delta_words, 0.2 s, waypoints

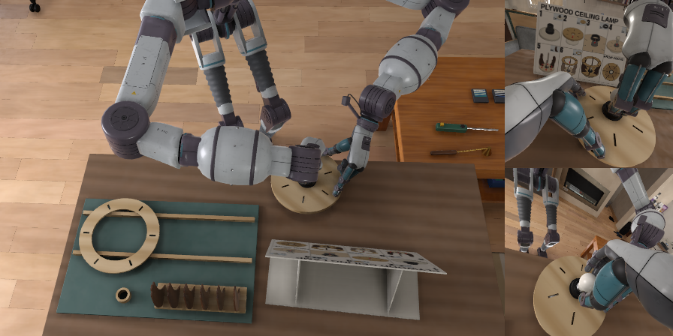R 112 1274 744, 2 100 -1, 39 0 92, 52, tips 22 22 153, 34 94 155, 9 95 154. L 184 1325 764, -63 77 -12, -20 -1 98, 85, tips 21 14 152, 22 -130 153, 8 -54 93. Base. Camera 1394, -4 86 51, 100 4 0

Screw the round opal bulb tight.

R right 3 away 1 ccw 41 tipleft 1 close 1t500500500m500500501 L down 2 tipaway 0 open 6t499505498i499498498m500500500
